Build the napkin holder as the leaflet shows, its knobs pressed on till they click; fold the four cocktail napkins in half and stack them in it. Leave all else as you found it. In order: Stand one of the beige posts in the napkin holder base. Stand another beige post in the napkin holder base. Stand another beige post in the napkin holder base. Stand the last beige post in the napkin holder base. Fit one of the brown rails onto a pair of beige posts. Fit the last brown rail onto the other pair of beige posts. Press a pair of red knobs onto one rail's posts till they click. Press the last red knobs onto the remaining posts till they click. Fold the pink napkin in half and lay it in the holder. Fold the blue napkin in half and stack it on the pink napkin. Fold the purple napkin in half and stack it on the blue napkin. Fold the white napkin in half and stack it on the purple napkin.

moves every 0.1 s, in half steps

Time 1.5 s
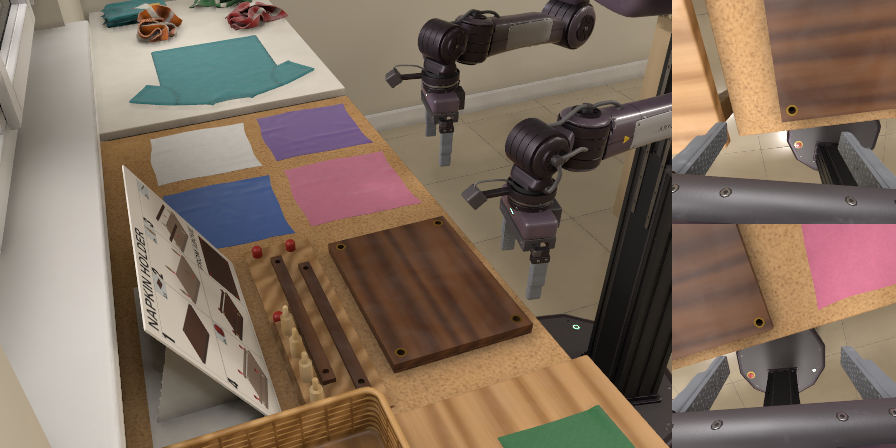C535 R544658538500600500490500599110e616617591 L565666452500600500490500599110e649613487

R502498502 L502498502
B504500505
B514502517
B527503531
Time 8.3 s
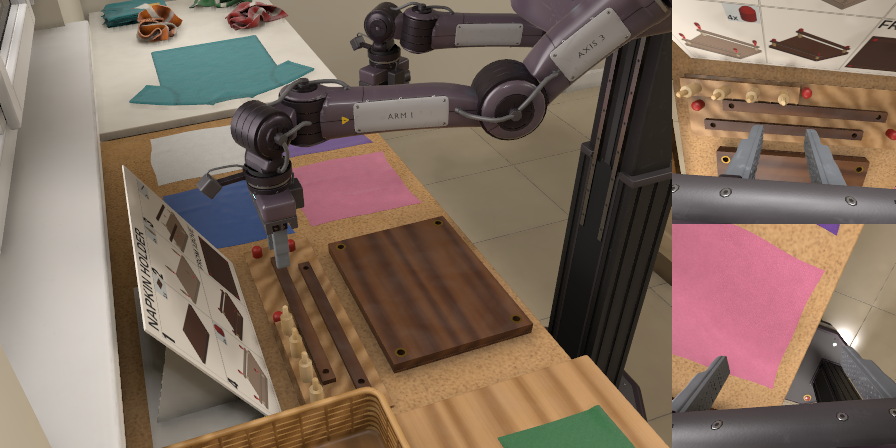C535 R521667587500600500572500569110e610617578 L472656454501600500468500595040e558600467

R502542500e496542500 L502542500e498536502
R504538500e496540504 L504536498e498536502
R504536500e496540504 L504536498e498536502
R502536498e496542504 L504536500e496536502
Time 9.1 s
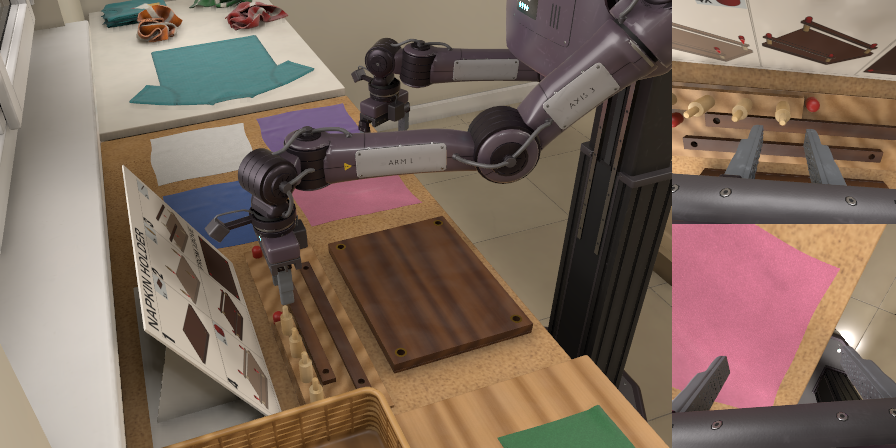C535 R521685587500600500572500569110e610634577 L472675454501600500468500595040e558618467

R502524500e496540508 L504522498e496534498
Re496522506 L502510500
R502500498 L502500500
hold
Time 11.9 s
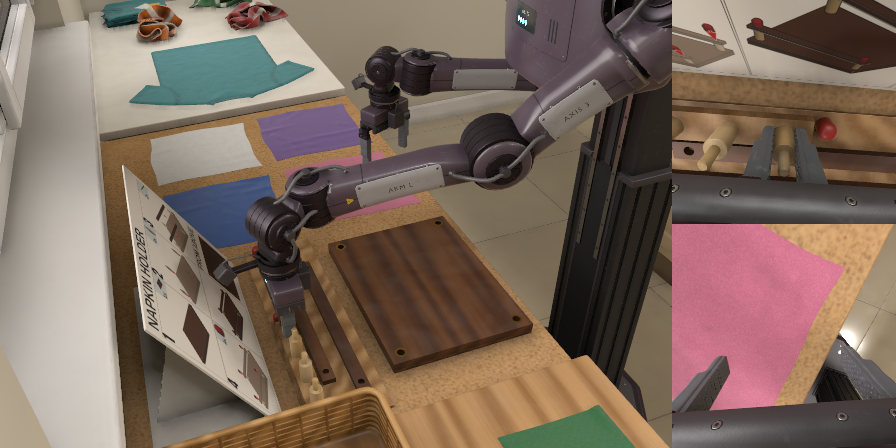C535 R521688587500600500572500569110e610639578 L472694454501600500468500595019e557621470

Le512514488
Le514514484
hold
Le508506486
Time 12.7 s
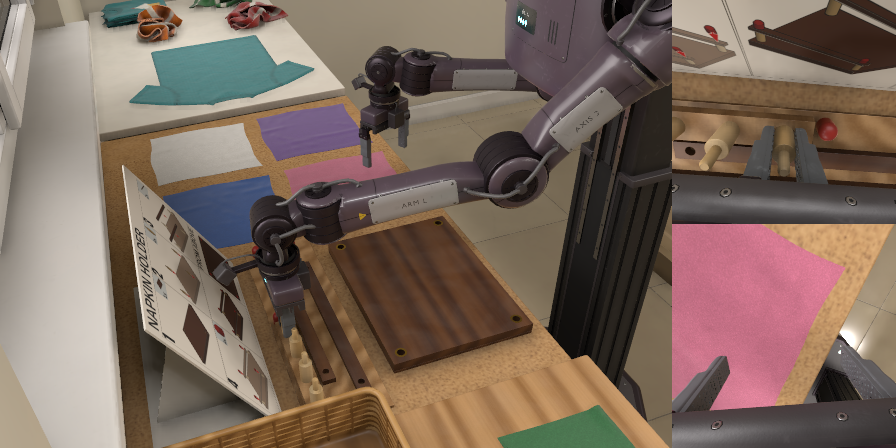C535 R521688587500600500572500569110e610640578 L472694454501600500468500595019e561626464

L504488500
L504482500
L502478500
L502478500
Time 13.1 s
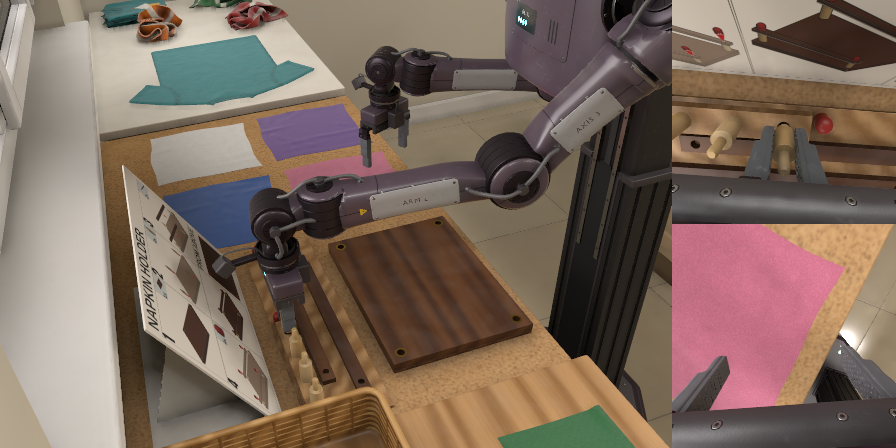C535 R521688587500600500572500569110e610640578 L472691454500600500468500595019e562626464

L508474504
L529464521
L551458539
L563474552
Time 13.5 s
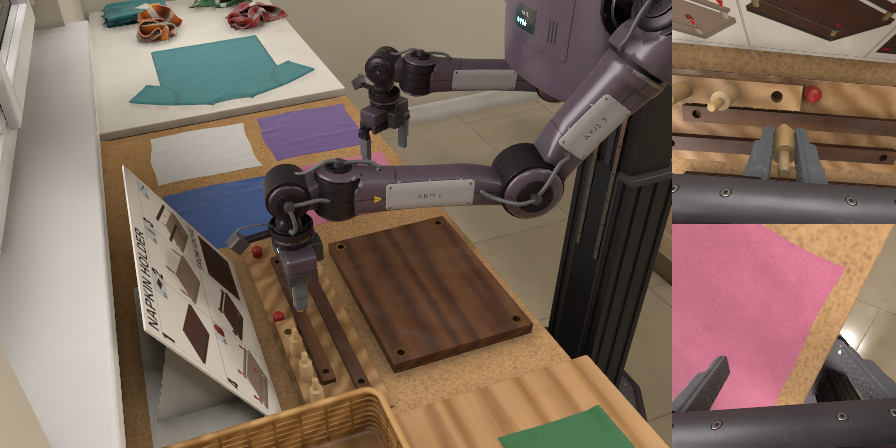C535 R521688587500600500572500569110e610640578 L479682460500600500468500595019e568632466

L504498500500500500500
hold
hold
hold
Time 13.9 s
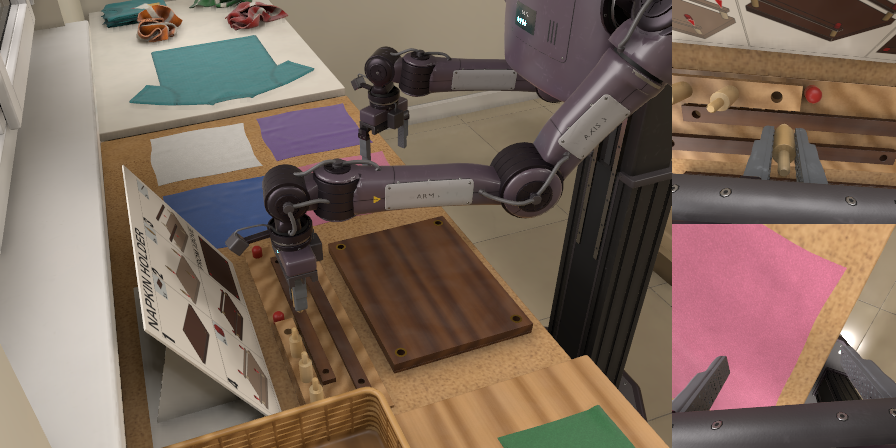C535 R521688587501600500572499569110e610640578 L477683459500600500468500595019e568632466

L504496500
hold
L504498500500498500500
L506500502500492500500
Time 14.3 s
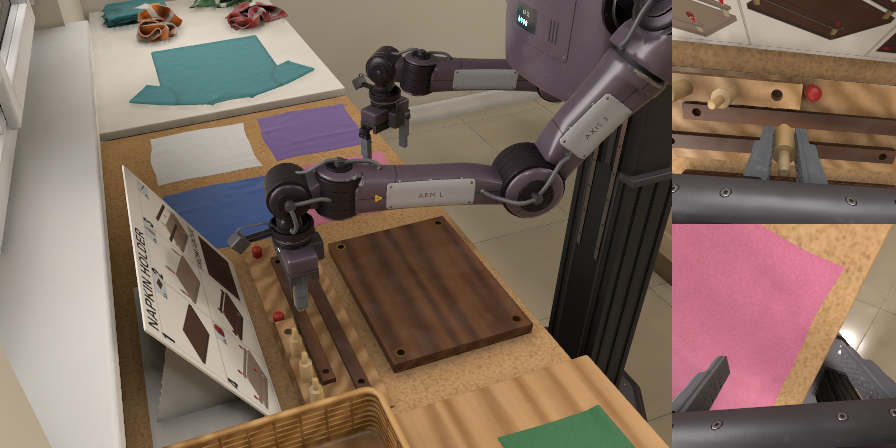C535 R521688587500600500572500569110e610639578 L478683459500600500467500594019e568632466

L510500508500486500500
L516498512500480500500
L521498519500476500500
L529500525500472500500
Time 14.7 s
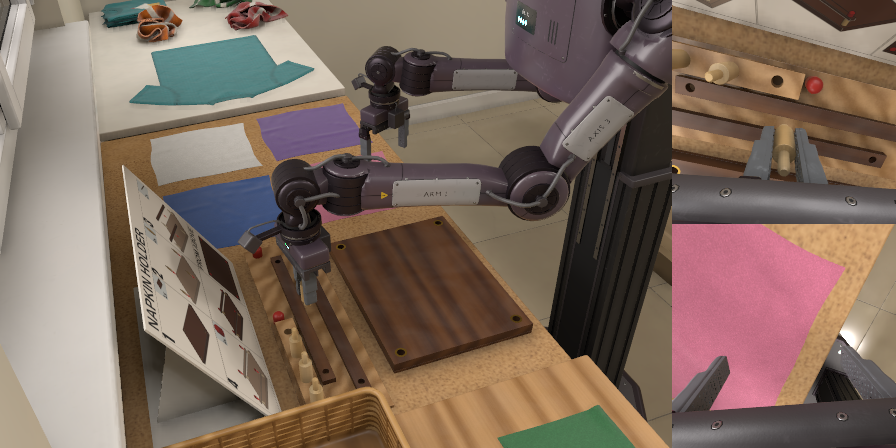C535 R521688587500600500572500569110e610640578 L481683463500600500452500588019e571634467

L533498531500472500500
L539498537500474500500
L545498545500478500500
L553500552500478500500
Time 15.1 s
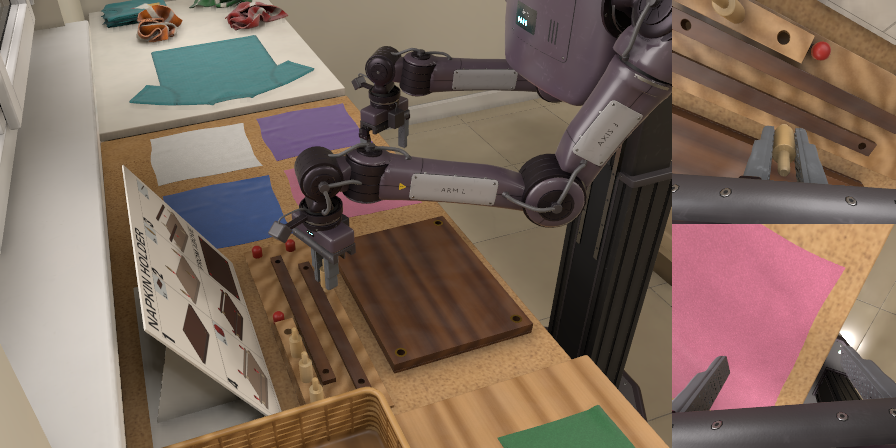C535 R521688587500600500572500569110e610640578 L490683472500600500436500577019e578639468

L558500558500478500500
L562500562502478500500
L566500566502478498500
L568500568500478498500
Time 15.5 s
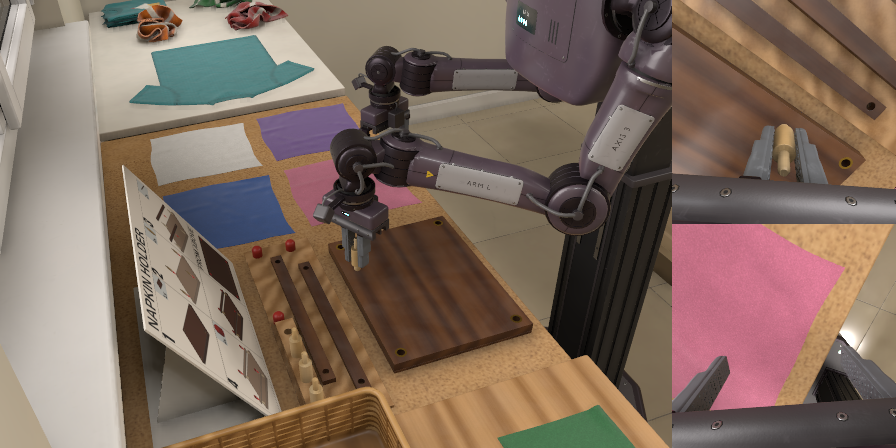C535 R521688587500600500572500569110e610640578 L504683486500600500423500564019e589643468

L570500570500480500500
L570500570500480500500
L570498568502478500500
L568498568502478498500
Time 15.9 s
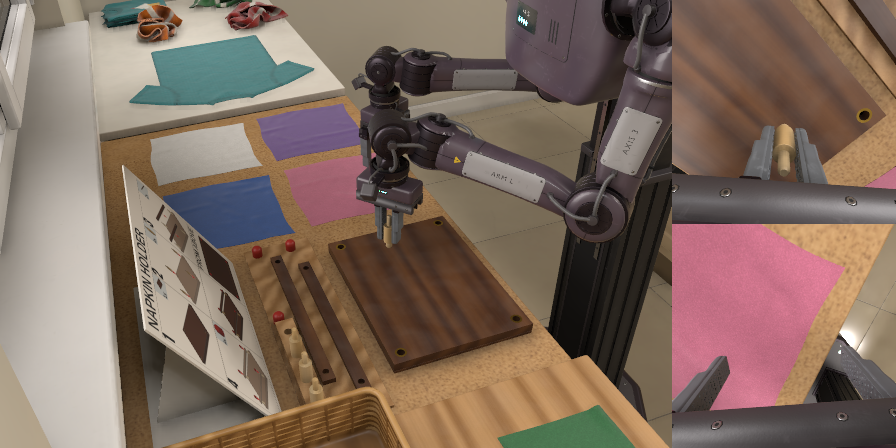C535 R521688587500600500572500569110e610640578 L518683500499600500415500552019e597645465

L564502564500484498500
L562502562500492500500
L562504560502496500500
L562508560
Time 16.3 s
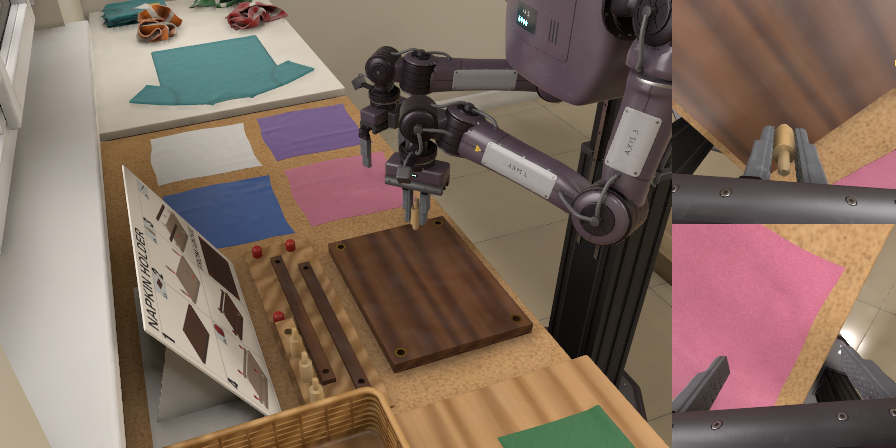C535 R521688587500600500572500569110e610640578 L533684516500600500410500544019e600646463

L558508556
L551508549
L539506537
L529504525
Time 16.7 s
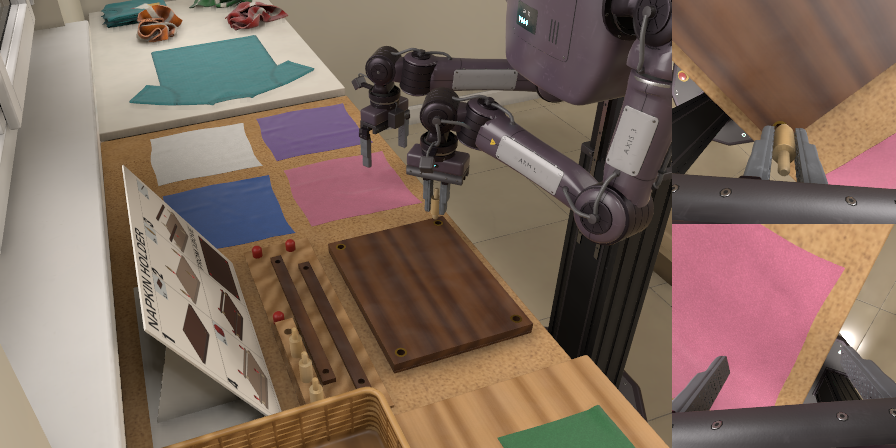C535 R521688587500600500572500569110e610640578 L543686526500600500410500544019e602646463

L518502513
L508500504
hold
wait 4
L500500500
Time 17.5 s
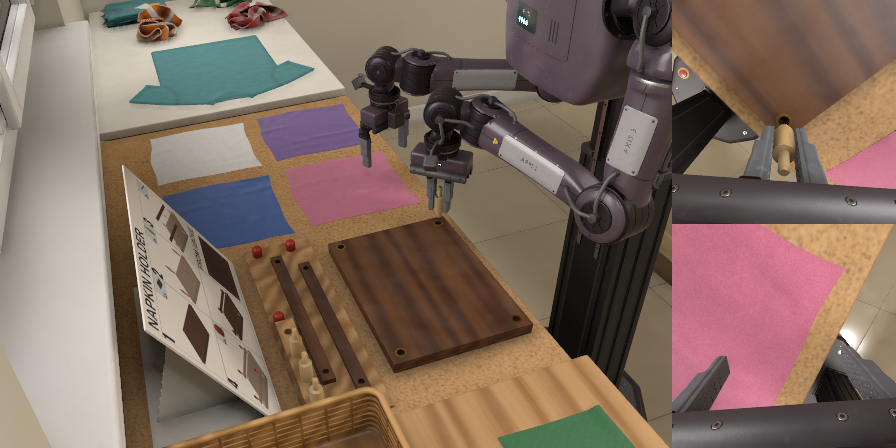C535 R521688587500600500572500569110e610640578 L545686527500600500410500545019e602646463

hold
hold
L502500498
L502504496
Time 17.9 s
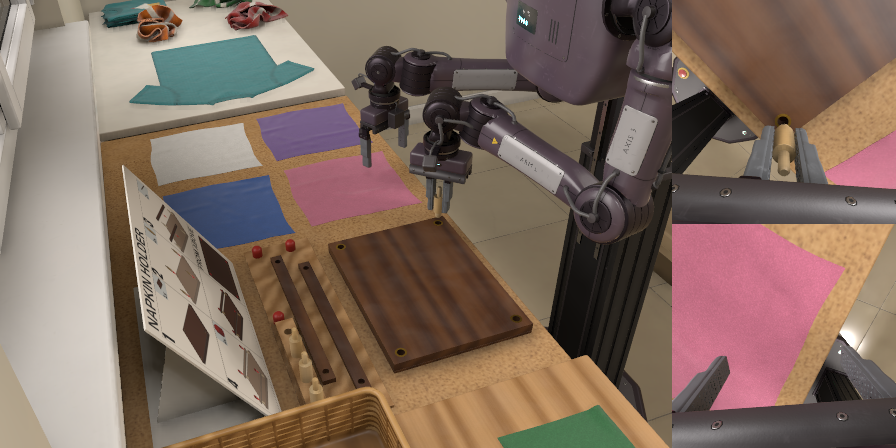C535 R521688587500600500572500569110e610640578 L544687527500600500410500545019e602646464

L502508496
L502508496
L504508498
L504508498
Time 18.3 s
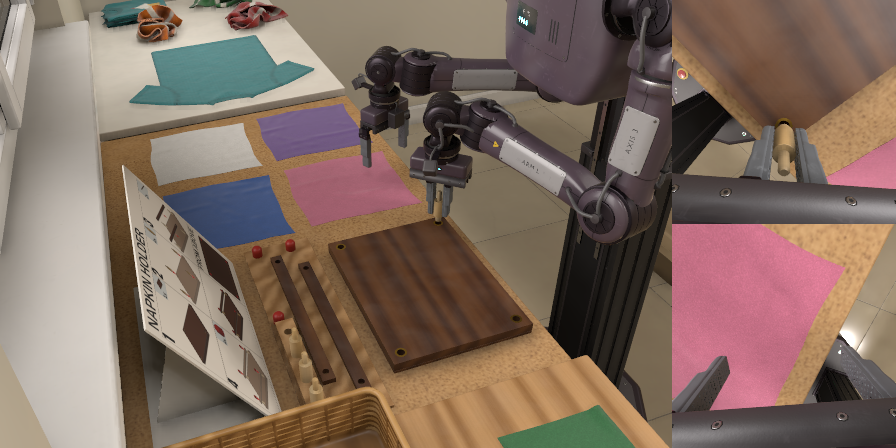C535 R521688587500600500572500569110e610640578 L544689527500600500410500545019e603646464

L502506500
L502506500
L502506500
L502506498
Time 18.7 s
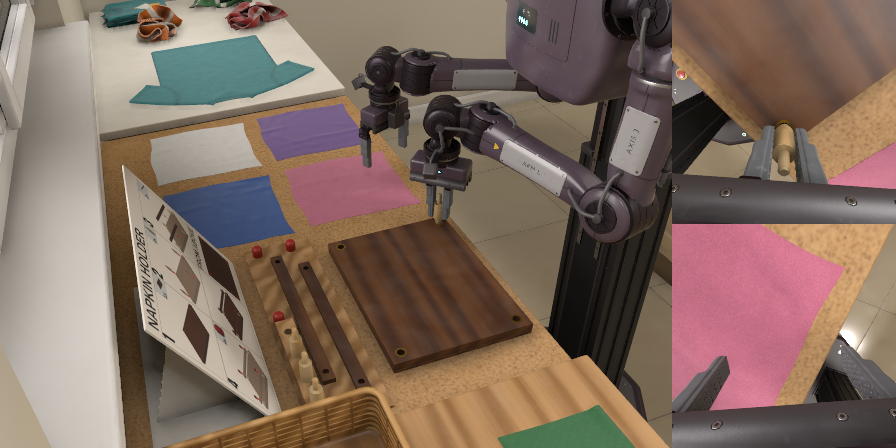C535 R521688587500600500572500569110e610640578 L544690527500600500411500545019e604646464

L502504498
L502506498
L502506498
L502502500
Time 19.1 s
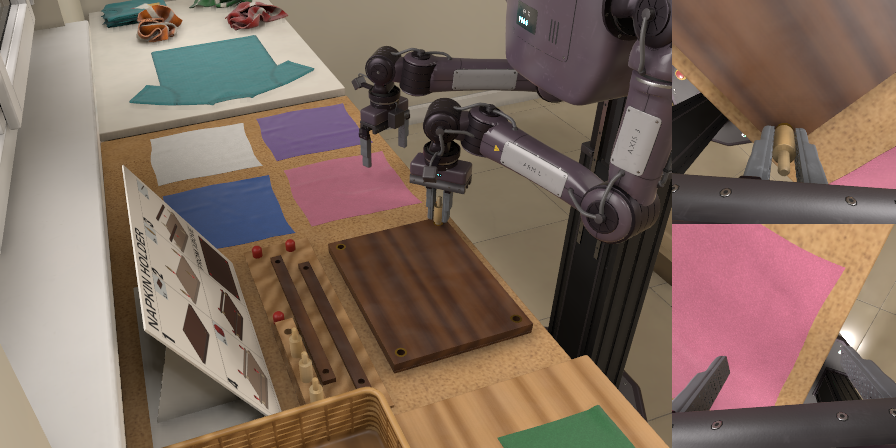C535 R521688587500600500572500569110e610640578 L544692527500600500410500545019e605646465

hold
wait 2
L502502498
L502506498
L502508500
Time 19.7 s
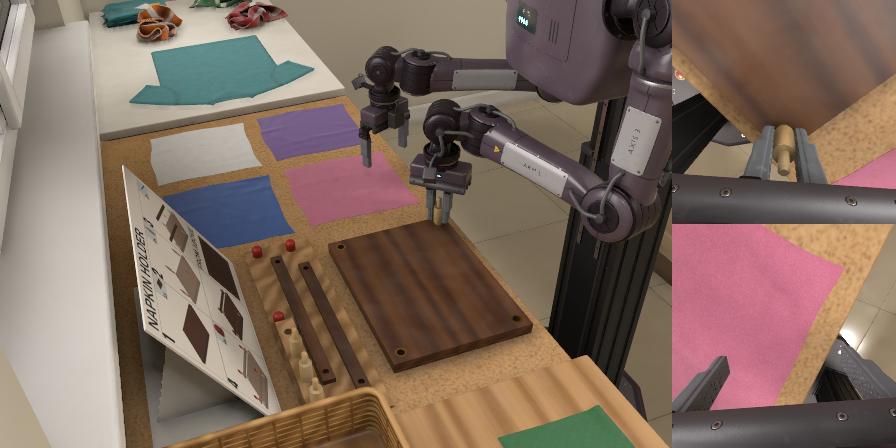C535 R521688587500600500572500569110e610640578 L544693527500600500410500545019e605647465

L502506500
L502506498
L502506498
L502506498
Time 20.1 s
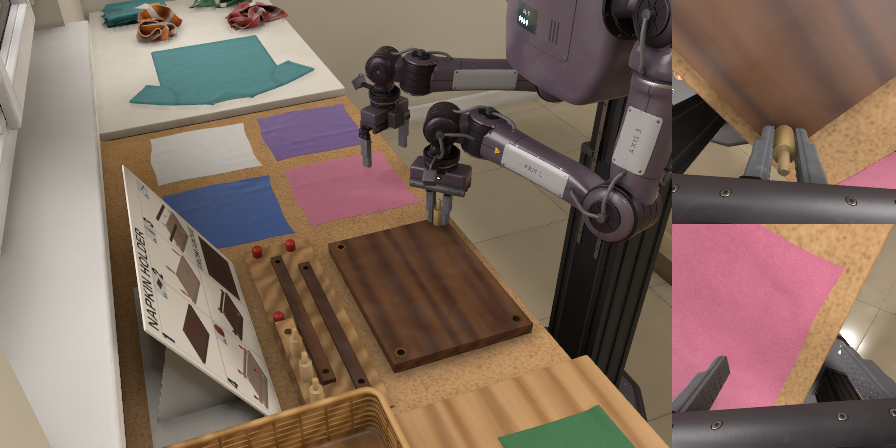C535 R521688587500600500572500569110e610640578 L544694527500600500410500545019e606647466

L502508498
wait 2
L502504498
L502500498
L502498498
L502494498
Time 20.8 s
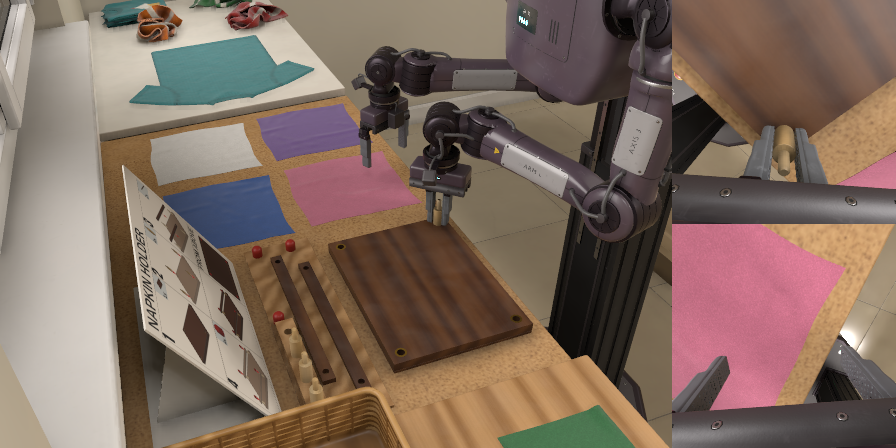C535 R521688587500600500572500569110e610640578 L544694527500600500410500545019e606647465

hold
hold
hold
L502502500
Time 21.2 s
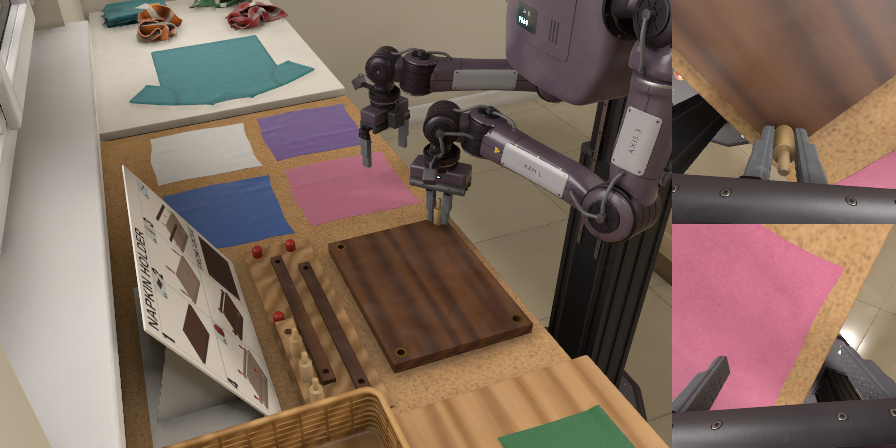C535 R521688587500600500572500569110e610640578 L544693527500600500410500545019e605647465

L502506500
L502506500
L502508498
L502512498
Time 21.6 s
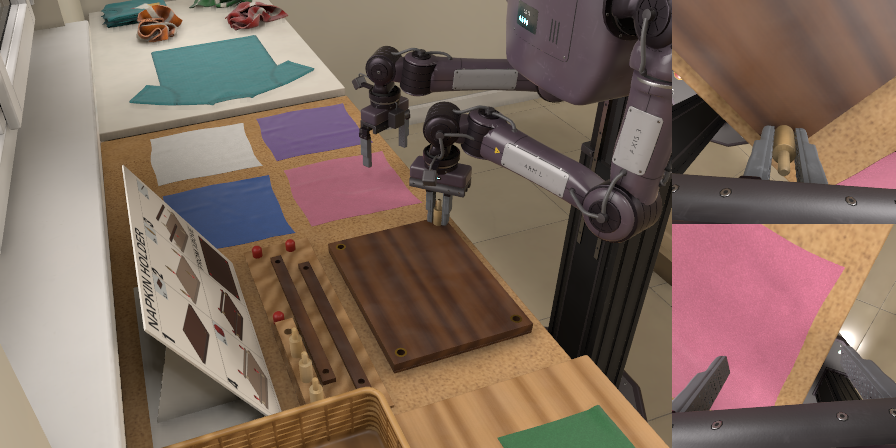C535 R521688587500600500572500569110e610640578 L544694527500600500410500545019e606647466

L502514498
L502516498
L502518498
hold
hold
L502518498
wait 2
L502512498
L502508498
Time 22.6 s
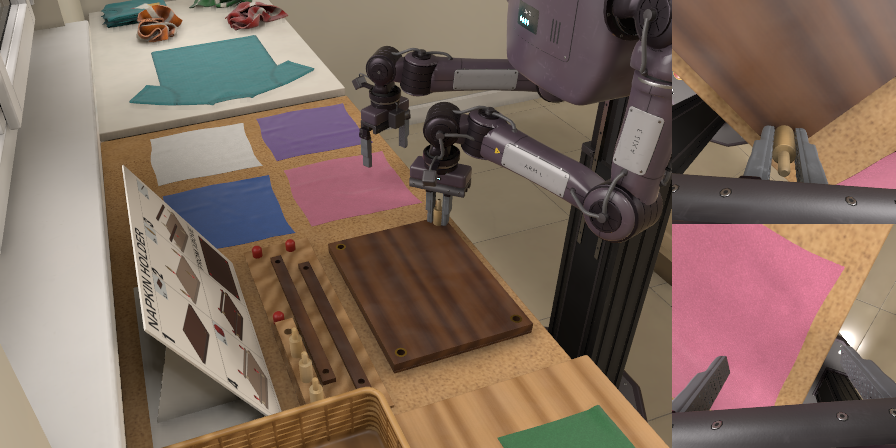C535 R521688587500600500572500569110e610640578 L544694527500600500411500545019e606647466

L502504498
L502500498
L502496498
L502494498
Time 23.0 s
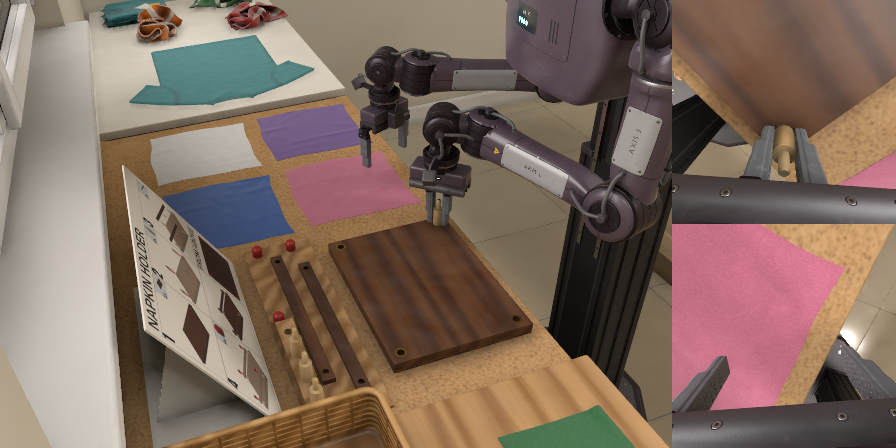C535 R521688587500600500572500569110e610640578 L544694527500600500410500545019e606647465

hold
hold
hold
L502502500
L502504500
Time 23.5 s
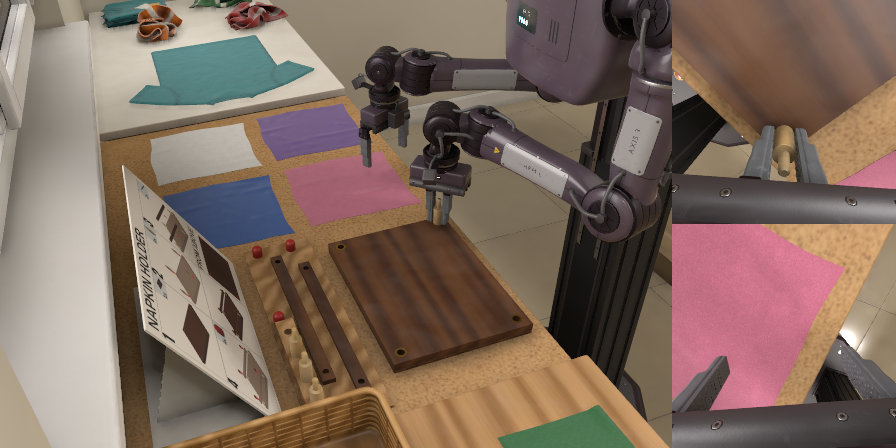C535 R521688587500600500572500569110e610640578 L544693527500600500410500545019e606647465

L502504500
hold
L504502498
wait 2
L502500498498500500519
